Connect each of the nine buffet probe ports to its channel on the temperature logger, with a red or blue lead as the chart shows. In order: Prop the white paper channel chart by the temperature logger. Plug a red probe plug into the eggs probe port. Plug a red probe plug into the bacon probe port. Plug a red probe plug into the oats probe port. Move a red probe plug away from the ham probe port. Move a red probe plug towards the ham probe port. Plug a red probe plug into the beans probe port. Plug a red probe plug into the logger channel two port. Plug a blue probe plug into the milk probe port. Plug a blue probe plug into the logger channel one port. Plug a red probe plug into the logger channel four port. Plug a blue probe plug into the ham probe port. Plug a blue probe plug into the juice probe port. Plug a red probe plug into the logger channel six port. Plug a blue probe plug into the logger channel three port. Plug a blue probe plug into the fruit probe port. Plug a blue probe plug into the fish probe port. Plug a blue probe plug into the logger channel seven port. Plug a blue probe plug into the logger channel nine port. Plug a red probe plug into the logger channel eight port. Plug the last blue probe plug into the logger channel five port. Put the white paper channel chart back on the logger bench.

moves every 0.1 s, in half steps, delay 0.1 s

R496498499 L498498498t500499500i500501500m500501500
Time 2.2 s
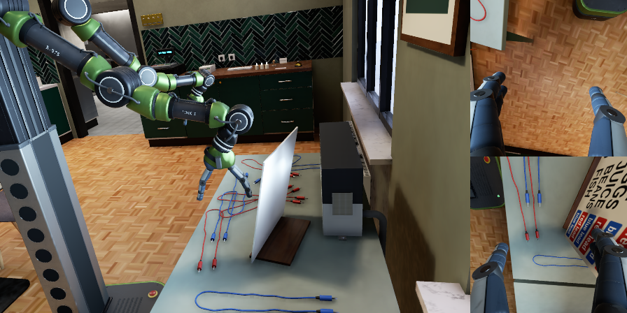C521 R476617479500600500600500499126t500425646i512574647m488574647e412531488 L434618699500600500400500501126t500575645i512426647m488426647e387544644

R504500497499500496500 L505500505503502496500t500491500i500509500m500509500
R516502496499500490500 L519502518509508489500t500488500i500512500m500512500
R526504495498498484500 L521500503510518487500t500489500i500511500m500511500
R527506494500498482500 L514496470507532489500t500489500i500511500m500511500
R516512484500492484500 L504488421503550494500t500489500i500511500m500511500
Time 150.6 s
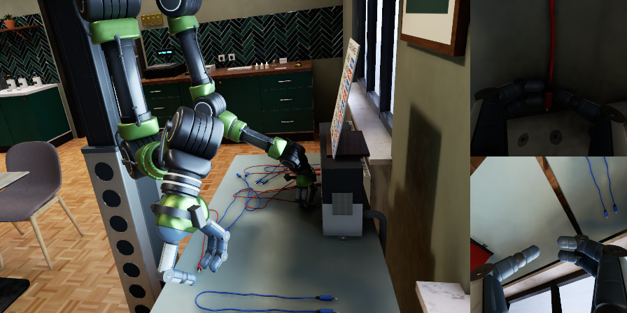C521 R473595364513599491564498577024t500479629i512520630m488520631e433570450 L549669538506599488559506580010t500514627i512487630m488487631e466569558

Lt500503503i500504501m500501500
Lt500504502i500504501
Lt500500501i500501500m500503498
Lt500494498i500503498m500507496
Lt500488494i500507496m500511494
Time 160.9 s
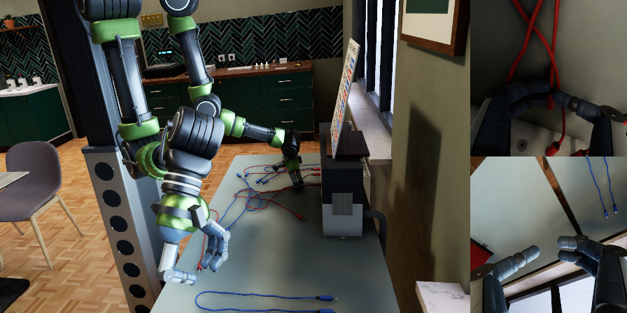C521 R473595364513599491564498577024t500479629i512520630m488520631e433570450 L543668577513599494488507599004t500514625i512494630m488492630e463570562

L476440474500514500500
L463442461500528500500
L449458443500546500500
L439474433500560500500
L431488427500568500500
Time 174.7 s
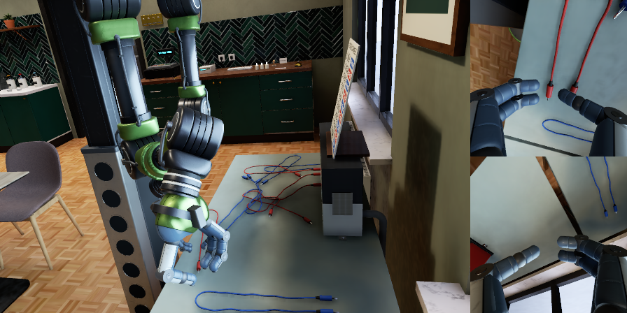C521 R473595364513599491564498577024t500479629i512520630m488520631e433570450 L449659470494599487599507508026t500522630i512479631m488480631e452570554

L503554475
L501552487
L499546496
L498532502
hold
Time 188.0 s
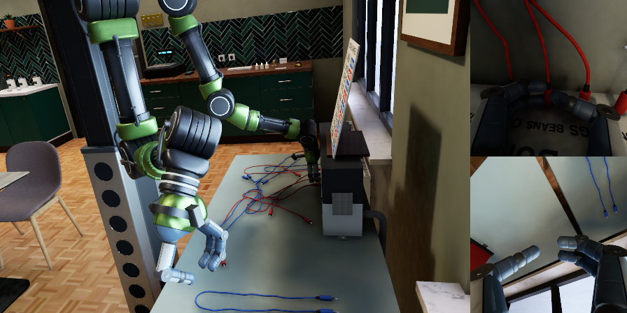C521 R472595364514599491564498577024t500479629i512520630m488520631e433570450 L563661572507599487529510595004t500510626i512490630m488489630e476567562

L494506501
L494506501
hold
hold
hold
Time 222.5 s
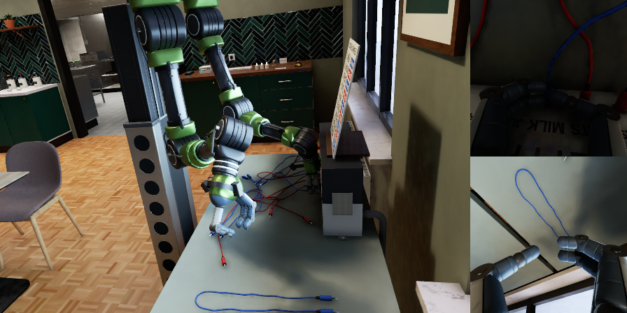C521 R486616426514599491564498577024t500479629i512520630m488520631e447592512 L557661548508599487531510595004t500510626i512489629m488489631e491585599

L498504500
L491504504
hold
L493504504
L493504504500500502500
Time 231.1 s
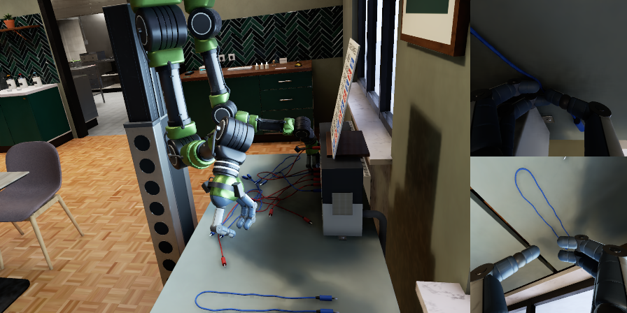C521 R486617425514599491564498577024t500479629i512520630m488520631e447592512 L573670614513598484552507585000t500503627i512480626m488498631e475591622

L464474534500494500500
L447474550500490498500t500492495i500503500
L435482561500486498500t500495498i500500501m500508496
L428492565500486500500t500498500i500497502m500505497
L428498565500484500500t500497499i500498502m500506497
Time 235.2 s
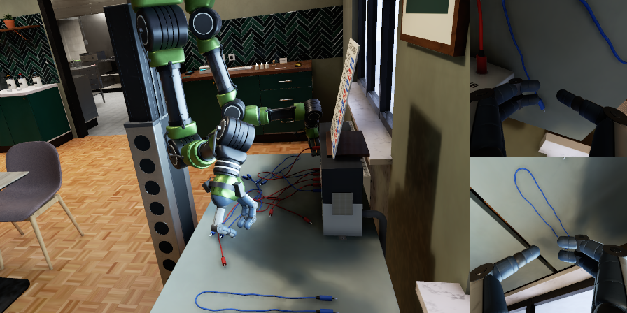C521 R487617426513599491564498577024t500479629i512520630m488520631e447592512 L576655625504599490489510599021t500518627i512481629m488481630e490589621

L553518491495454515500
L523520495498476509500
L510516498
L504510499
L500506500500498500500
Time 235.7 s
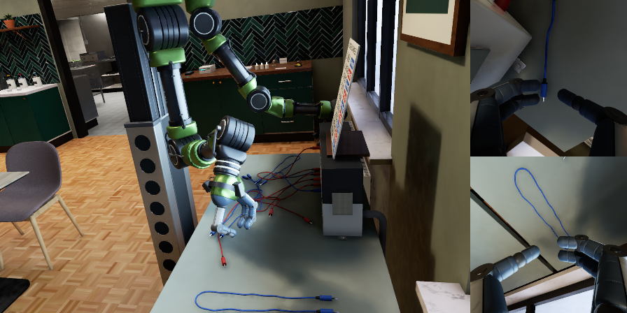C521 R486616426513599491564498577024t500479629i512520630m488520631e447592512 L588658623496599487456510589024t500521629i512480630m488480630e515579620

L500502500
hold
hold
hold
L508518498
L516536497
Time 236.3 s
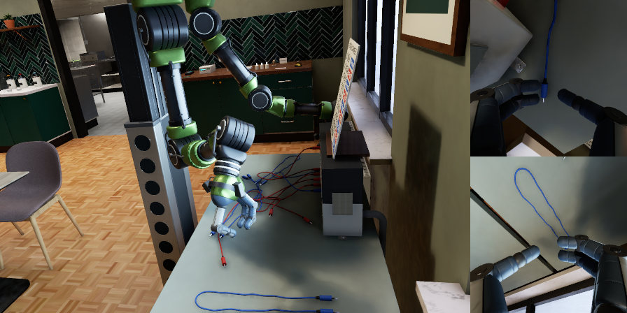C521 R486616426513599491564498577024t500479629i512520630m488520631e447592512 L588659622497599487455510589024t500521629i512480630m488480630e515579620

L518546496
L514546497
L504538499502500498500
L498530502501500496500
L492520510504500491500
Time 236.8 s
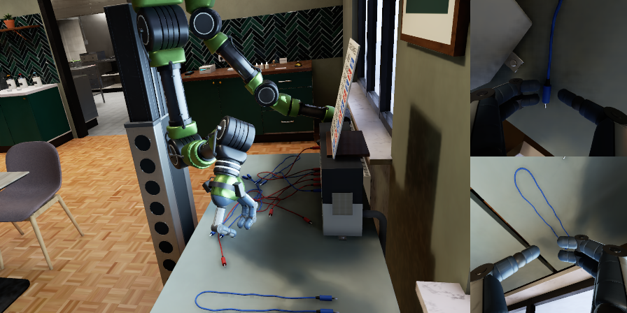C521 R487617426513599491564498577024t500479629i512520630m488520631e447592512 L591667622497599487455510589024t500521629i512480630m488480630e523574619

L488510519506500489500
L483504524507498486500
L482502528509498484500
L480502529509498484500
L480502529509498484500t500502502
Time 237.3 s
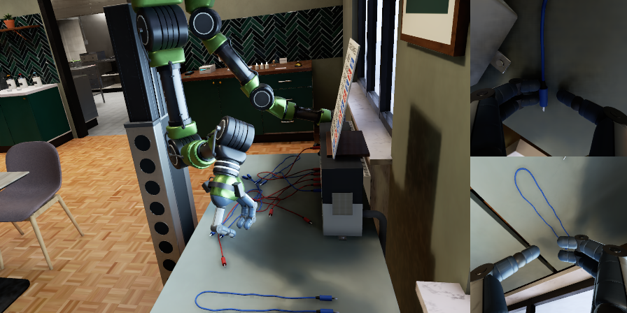C521 R486617426513599491564498577024t500479629i512520630m488520631e447592512 L590669625504600491456510589023t500520628i512480630m488480630e516578620

L480504529509498486500t500503502
L481504527509498486500
L486512519t500504502
L488518511
L491520506t500506503
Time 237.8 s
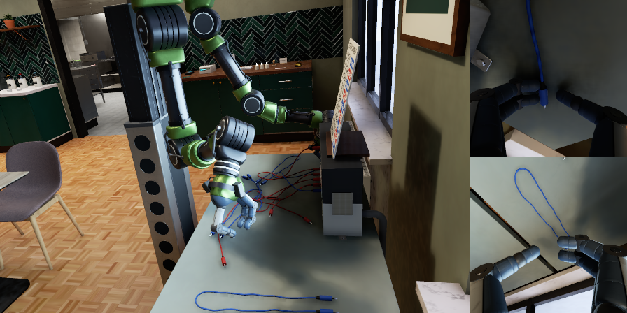C521 R486617425513599491564498577024t500479629i512520630m488520631e447591512 L587669630514599498456509589021t500518627i512480630m488480630e506583621

L493518504t500507504
Lt500508505
Lt500509506
Lt500510507i500500501
Lt500511507
Lt500501504i500504500m500505500
Lt500499503
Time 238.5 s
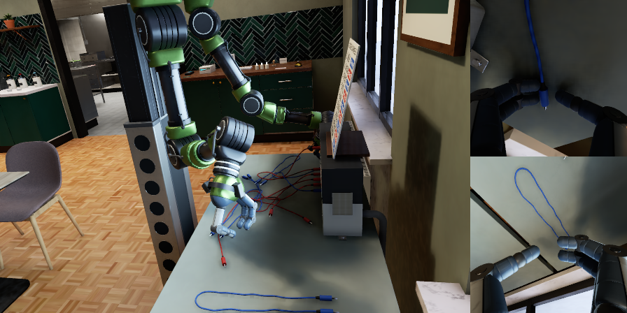C521 R486617425513599491564498577024t500479629i512520630m488520631e447591512 L587669630515599498456508589021t500518627i512480630m488480630e506583621

Lt500499503i500504500m500505500
Lt500499503i500504501m500505500
Lt500499503i500504501m500505500
Lt500499503m500505500
Lt500502503i500503501m500505500
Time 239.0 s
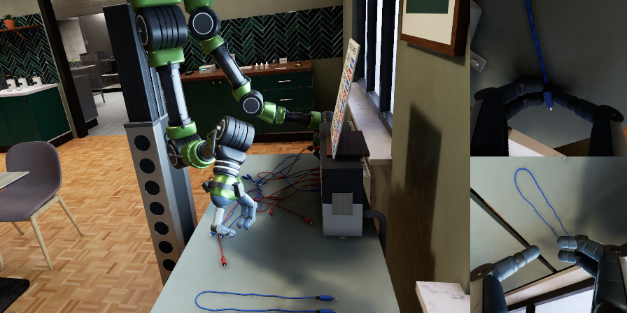C521 R486617426514599491564498577024t500479629i512520630m488520631e447592512 L587670631515599498455508589009t500513626i512486629m488488631e506583621

Lt500502502i500500501m500502499
Lt500496499i500504499m500505497
Lt500491496i500508497m500509494
Lt500490495i500509496m500510494
hold
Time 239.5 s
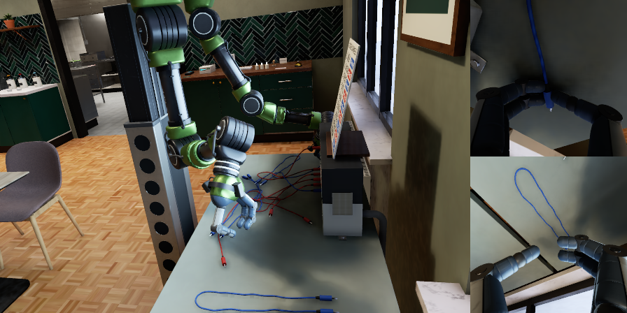C521 R486617425513599491564498577024t500479629i512520630m488520631e447592512 L587670630515599498456509589005t500511625i512488628m488490630e506583621

hold
L494506501
L494504501
L494502501
L494504501
L494508501
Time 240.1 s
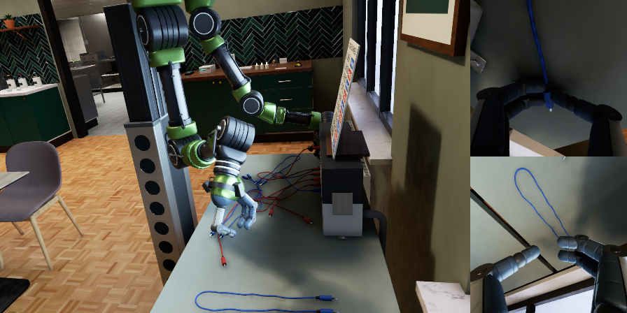C521 R486616426513599491564498577024t500479629i512520630m488520631e447592512 L587670630515599498455509589005t500511625i512488628m488490630e505584621

L494512501
L494514501
hold
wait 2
L494512501
L494510501
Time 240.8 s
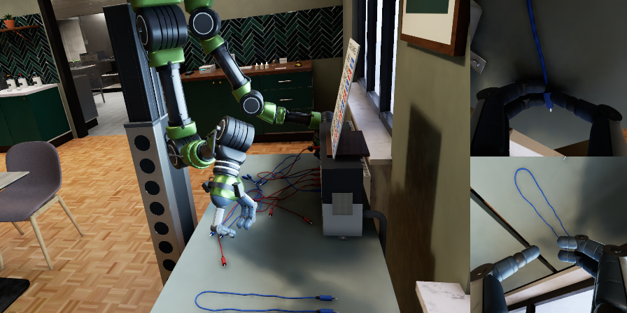C521 R486617425513599491564498577024t500479629i512520630m488520631e447591512 L587670630515599498455509589005t500511624i512488627m488490630e506583621

L495508503
L495506503
L494502501
L494500501
L494496501
L494488501
L494466501
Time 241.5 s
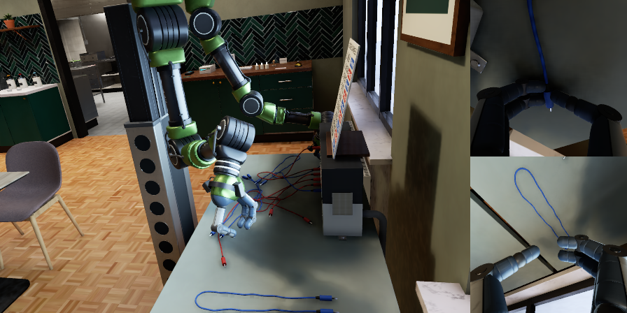C521 R487616426513599491564498577024t500479629i512520630m488520631e447592512 L587670630515599498455509589005t500511625i512488628m488490630e505584621

L494440501500502500500
L486414501500508500500t500494498i500506498m500508496
L469396500500516500500t500495498i500505498
L446378495502530500500t500493497i500507497m500509495
L425366485502542500500t500491495i500508496m500510494
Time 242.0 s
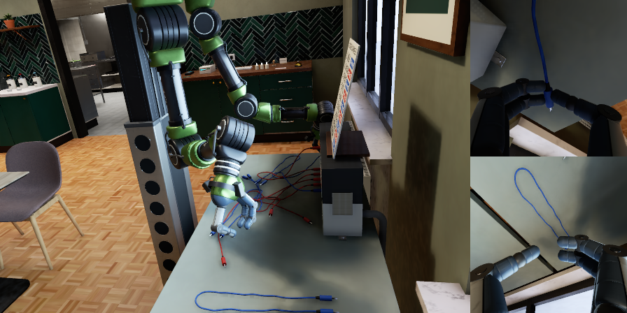C521 R486616426513599491564498577024t500479629i512520630m488520631e447592512 L584656630515599497460509591006t500511626i512488629m488490630e499586621

L409364468504554499500t500490495i500509496m500511494
L399370450504562501500
L398388424504568501500
L399412401505570503500t500490494i500509495m500512493
L407444383505568503500
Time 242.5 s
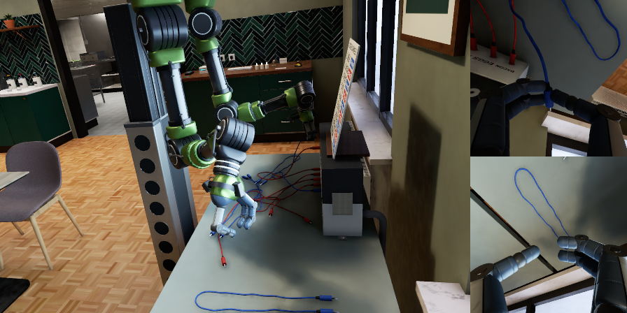C521 R486616426513599491564498577024t500479629i512520630m488520631e447592512 L566631621513599494498506600005t500511626i512488630m488490631e478591622

L421472378505562503500
L453498397503546503500
L488516427500530502500
L517526455
L529528475t500493496i500507496m500509495
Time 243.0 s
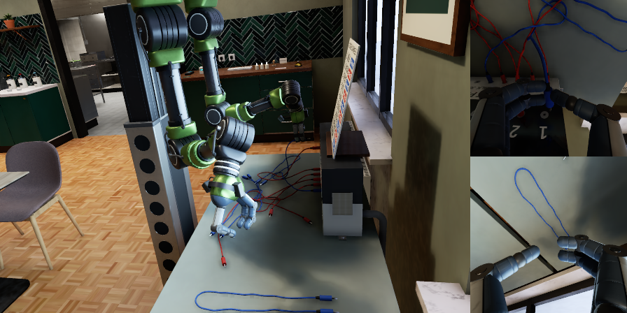C521 R486616425513599491564498577024t500479629i512520630m488520631e447592512 L556627601509599493531503595005t500511626i512488630m488490631e468592623

L526520488t500494497i500506497
L518512496500502500500
L508506498t500493497
hold
hold
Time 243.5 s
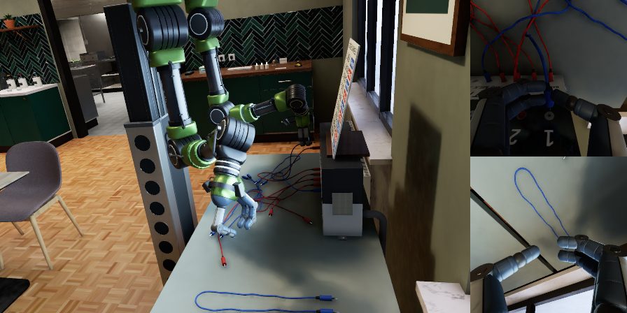C521 R486616426513599491564498577024t500479629i512520630m488520631e447592512 L560631599509599493533503594005t500511627i512488630m488490631e472591621

hold
hold
L504500499500506500500
L510502498500512502500
L516502497500514502500
L520502496500512502500
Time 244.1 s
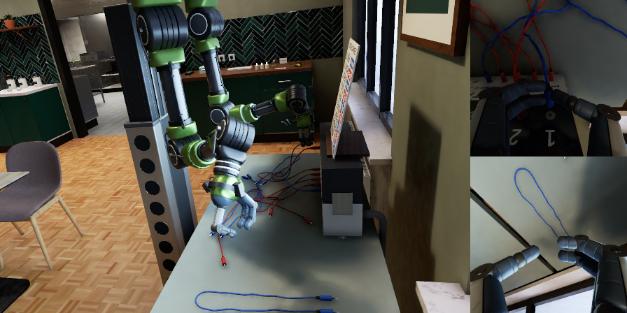C521 R486616426513599491564498577024t500479629i512520630m488520631e447592512 L561631598509599493536503593005t500511627i512488630m488490631e473591621

L522500495
L522500495
L516498497
L510498500500500498500
L504498499t500491495i500508496m500509495
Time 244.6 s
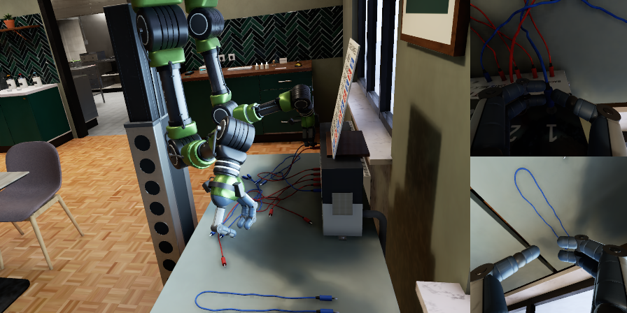C521 R486616426513599491564498577024t500479629i512520630m488520631e447592512 L565631597507599493541504591005t500511627i512488630m488490631e476591619

Lt500490494i500509495m500511494
Lt500489493i500510494m500512493
hold
L506498499t500486491i500512493m500514491
L514498497i500513493
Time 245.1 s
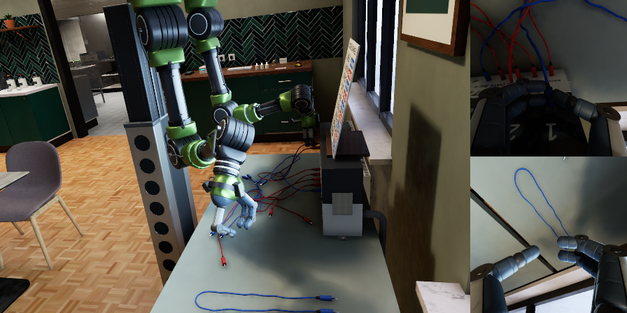C521 R486616426513599491564498577024t500479629i512520630m488520631e447592512 L565631597508599493540503591005t500511627i512488630m488491631e476591619

L522496495t500486491
L525496493
L527494492
L527494492
L521496493
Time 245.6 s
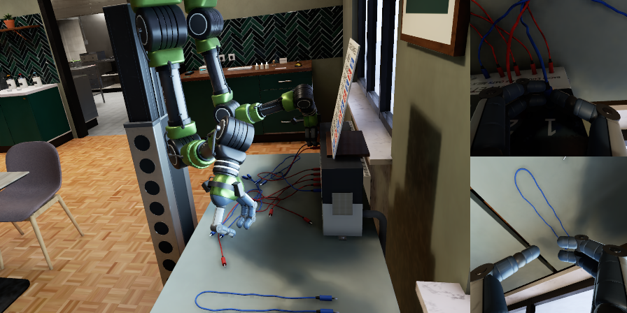C521 R486616426514599491564498577024t500479629i512520630m488520631e447592512 L568631597508599493540503591004t500510626i512488630m488491631e479591618

hold
L519498494
L519500494
L513500495
L505502497
L498502498
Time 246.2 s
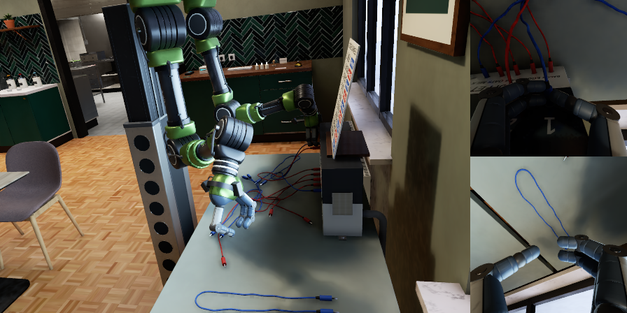C521 R486616426514599491564498577024t500479629i512520630m488520631e447592512 L568631597508599493541503591004t500510626i512488630m488491631e480591618

L490504502
L486504503
hold
hold
hold
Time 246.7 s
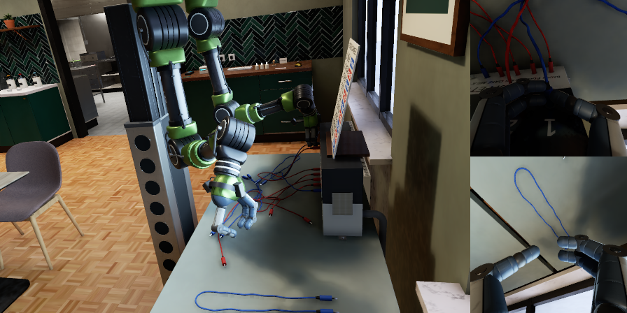C521 R487617425513599491564498577024t500479629i512520630m488520631e447592512 L568631597508599493541503591004t500510626i512489630m488491631e478591619

L494502501
L498502500t500492495i500508495m500508494
L500500500t500502500i500499498m500498498
Lt500510503i500492500m500490500
Lt500511504i500491501m500489501
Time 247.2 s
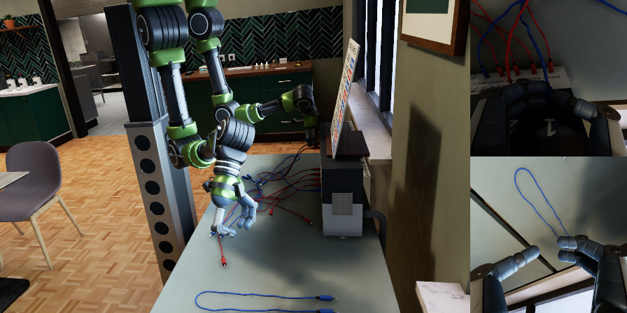C521 R486616426513599491564498577024t500479629i512520630m488520631e447592512 L568631597508599493541503591005t500511626i512488630m488490630e478591619

Lt500511503m500491501
Lt500504501i500497501
hold
L498500500t500499500m500496501
Lt500499500
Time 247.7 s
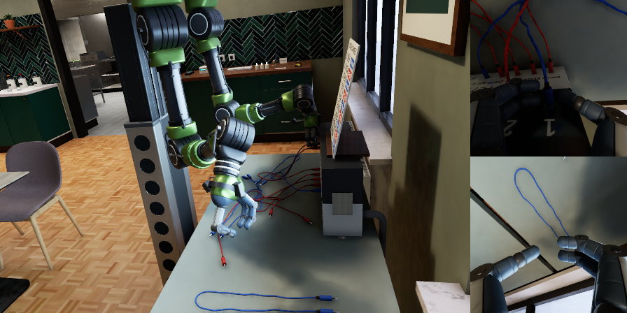C521 R486616426513599491564498577024t500479629i512520630m488520631e447592512 L568631597508599492541504591024t500522630i512480631m488481630e478591619

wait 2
L488478503
L476458503m500496502
L457444501500502500500m500499501
L443448490500506500500m500501500
L440466449502514500500m500502499
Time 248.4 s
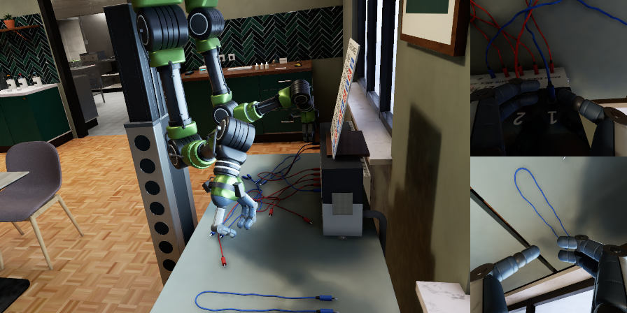C521 R486617425513599491564498577024t500479629i512520630m488520631e447592512 L564625597508599493541504591026t500522630i512480631m488478631e477591619

L447484405502524498500
L454502371503532497500
L458516353503536497500
L457528348503536497500
L457538348502536498500
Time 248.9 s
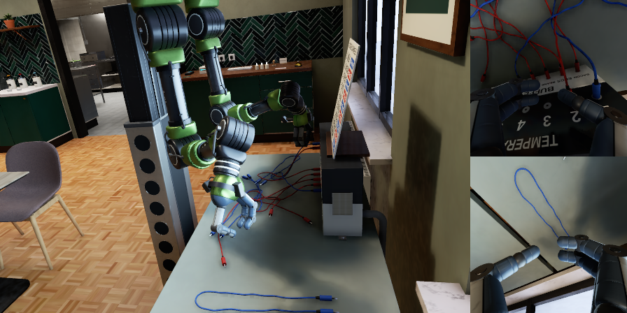C521 R486617426513599491564498577024t500479629i512520630m488520631e447592512 L554624576508599494557500582025t500522630i512480631m488479631e474591618

L456548352502536498500
L458554353499536496500
L459564357499534496500
L460570359499534496500
L460578363499534496500
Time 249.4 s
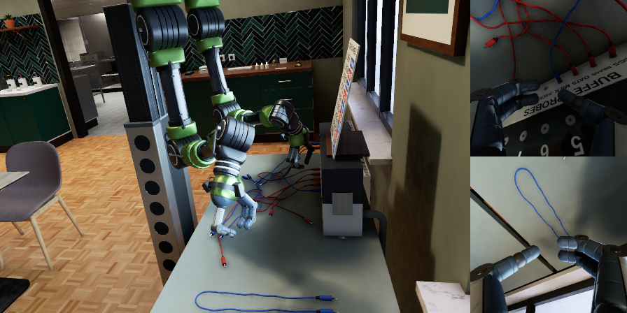C521 R486617425513599491564498577024t500479629i512520630m488520631e447592512 L546634546509599494575497566025t500522630i512480631m488479630e478590609

L461582367499532496500
L464584379499530496500
L469582394500526498500
L478572427498518498500
L487560458
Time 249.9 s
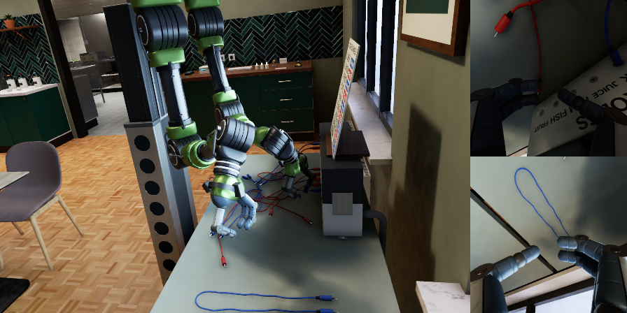C521 R486617425513599491564498577024t500479629i512520630m488520631e447592512 L539652519510599493588495548025t500522630i512480631m488479630e482585593

L495542485
L497524495498502500500
L498512500
hold
hold
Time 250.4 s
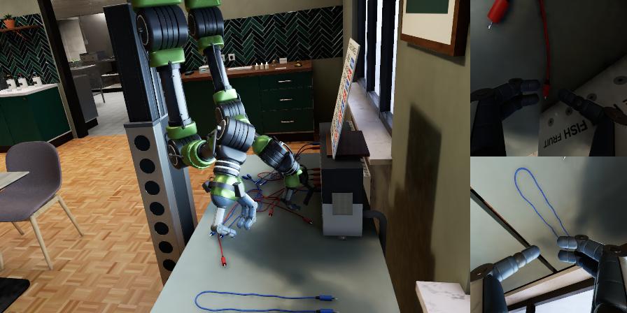C521 R486617426513599491564498577024t500479629i512520630m488520631e447592512 L538658517510599491588495547025t500522630i512480631m488479630e482585591

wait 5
L499498504
hold
hold
hold
L506520489500502500500
L511540477
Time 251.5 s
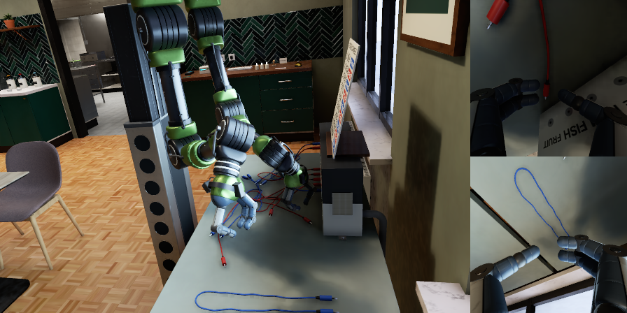C521 R486617425513599491564498577024t500479629i512520630m488520631e447592512 L538658517510599491588495546025t500522630i512480631m488479630e482585591

L515552472
L512552479500502498500
L506550489
L502544498
L498530502
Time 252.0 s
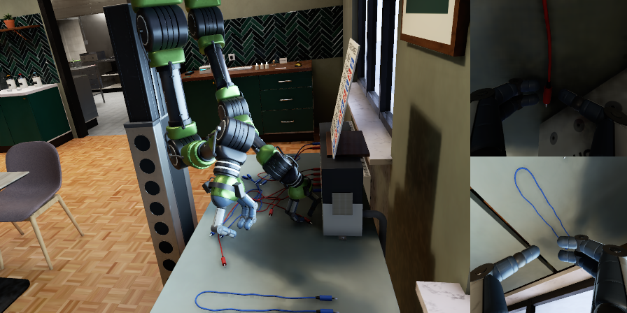C521 R486617425513599491564498577024t500479629i512520630m488520631e447592512 L541668513510599492589495545025t500522630i512480631m488479630e486580583

hold
hold
hold
Li500498503
hold
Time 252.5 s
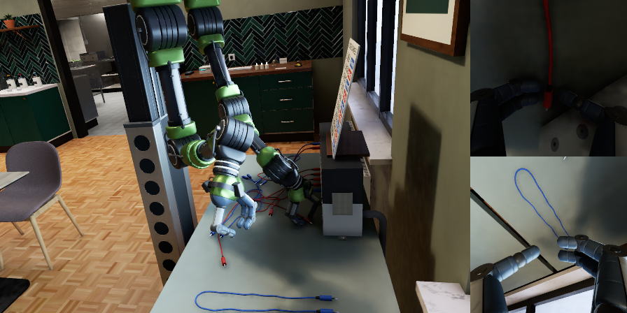C521 R486617426513599491564498577024t500479629i512520630m488520631e447591512 L541669513511599491589494545024t500521629i512481628m488479630e487579581

Lt500496501i500502503m500505500
Li500503502
Lt500496501m500505500
Lt500496501i500503502m500505500
Lt500496501i500503502m500505500
Lt500496501m500505500
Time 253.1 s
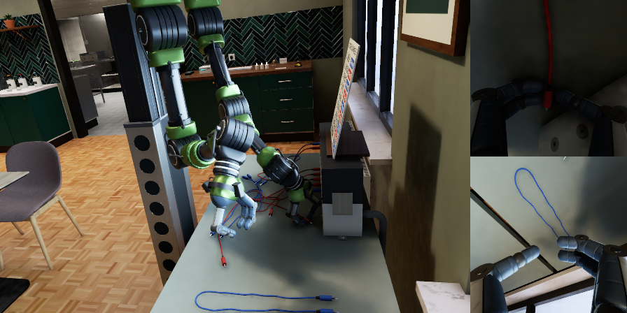C521 R486617425513599491564498577024t500479629i512520630m488520631e447592512 L541669512511599491589494545015t500517629i512484628m488485631e487579581

Lt500496501i500503502m500505500
Lt500501501m500500499
Li500503502m500499500
Li500503502
Li500500502
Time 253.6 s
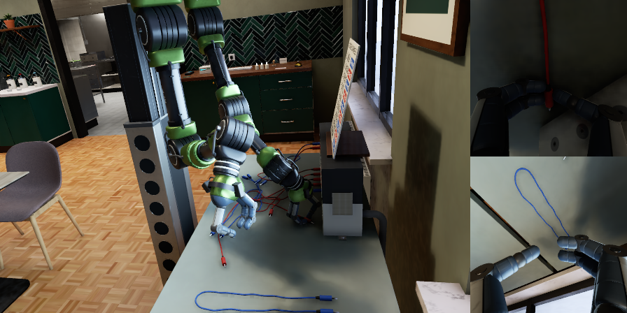C521 R486617425513599491564498577024t500479629i512520630m488520631e447592512 L541669512511599491589494545009t500514628i512488628m488488631e487579581

Lt500496498i500500501m500504498
Lt500490495i500504499m500508496
Lt500487492i500507497m500511494
hold
Li500507498
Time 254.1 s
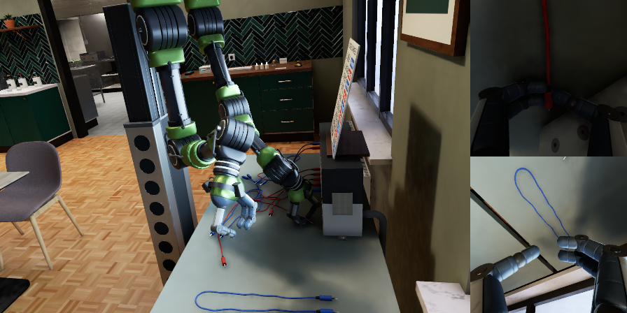C521 R486617425513599491564498577024t500479629i512520630m488520631e447592512 L541670512510599491589495545005t500512626i512490627m488489630e487579581

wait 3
L497506507
L497504507
L498502509
L498498509
L497496507
L497492507500500500500
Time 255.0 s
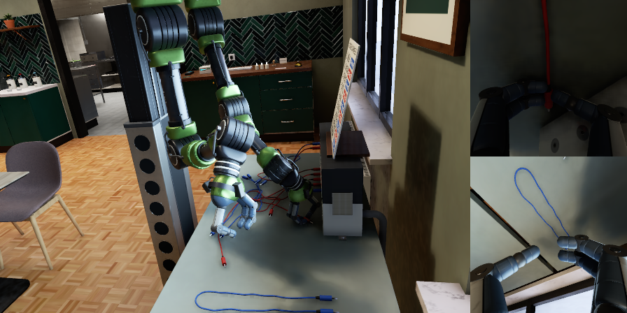C521 R486617425513599491564498577024t500479629i512520630m488520631e447592512 L541670513510599491589495545005t500511626i512490628m488489630e487579581

L497488505
L491478504t500491495
L485472505t500493497i500505498m500508496
L485476505
hold
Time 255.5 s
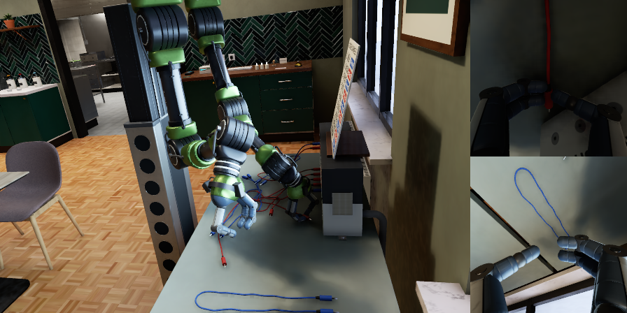C521 R486617425513599491564498577024t500479629i512520630m488520631e447592512 L539666513510599491589495545005t500512627i512490629m488489630e485581584

hold
hold
hold
hold
R498492502 L498492500
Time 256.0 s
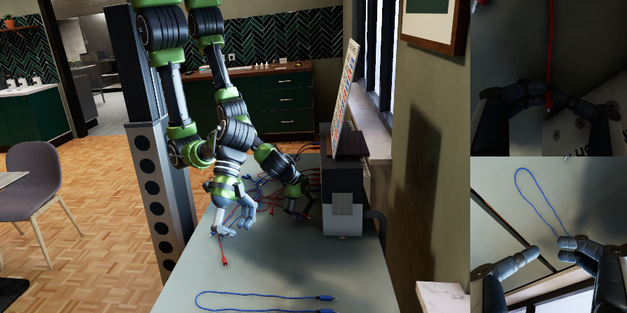C521 R486617425513599491564498577024t500479629i512520630m488520631e447592512 L539665514510599491589495545005t500511627i512490629m488489630e484582585

R498478502e502482498 L498478500e502480498
R498460502e502464498 L498460502e502462498
R498442502e502448498 L500442502e502448500
R498434502e502444498 L498436502e500444500
R498436502e502444498 L498436502e500444500
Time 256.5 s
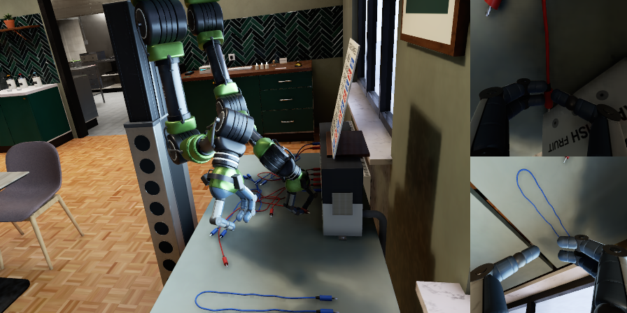C521 R486610425513599491564498577024t500479629i512520630m488520631e447587512 L539659513510599491589495545005t500511627i512490629m488489630e484578585

R498446502e500444500 L498448502e501442496
R498466502e498454502 L498466502e503450493
R498482502
hold
hold
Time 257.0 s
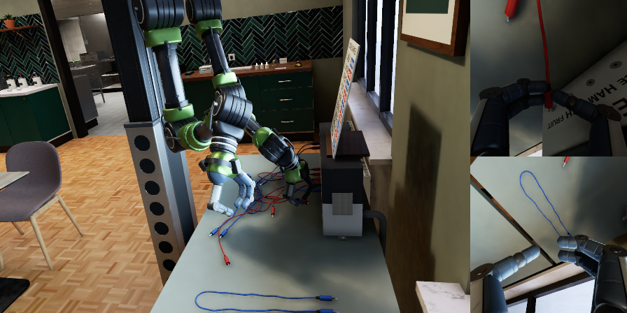C521 R486602425513599491564498577024t500479629i512520630m488520631e447577512 L539651513510599491589495545005t500511627i512489629m488489630e484567585

hold
hold
hold
L475484507
L457472517500498500500
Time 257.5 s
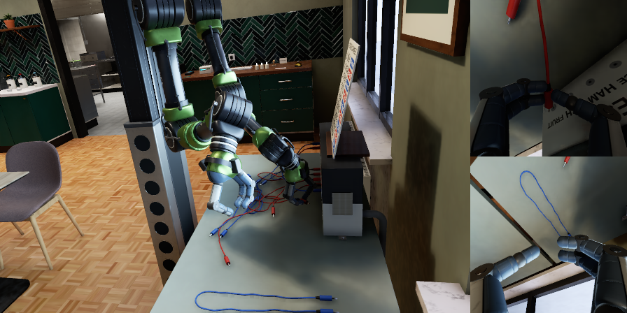C521 R486602425513599491564498577024t500479629i512520630m488520631e447577512 L538651513510599491589495545005t500511627i512489629m488489630e484567585

L461456549497484505500
L486446587494466509500
L514438622490448512500t500491495i500507497m500509495
L531434643489438515500t500490494i500508496m500510494
L539430653487432515500t500489493i500509496m500512494
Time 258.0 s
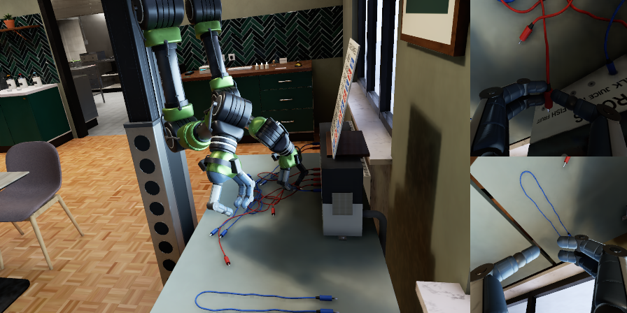C521 R486602425513599492564498577024t500479629i512520630m488520631e447577512 L535642527508599489579501561005t500511627i512490629m488489630e480572597

L542428657485430516500
L541430653484430512500
L541436643486434509500t500489493
L541460608489450506500
L545484568493466504500
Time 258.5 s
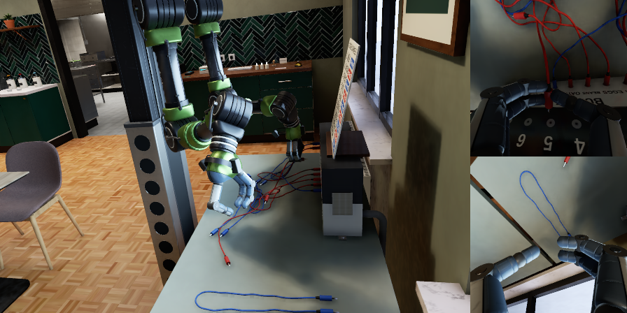C521 R486602425513599491564498577024t500479629i512520630m488520631e447577512 L544628556506598481542515589004t500511627i512490629m488490631e475576614

L546506531
L541518510
L531516500
L518512498t500492496i500506497m500509495
L510506500
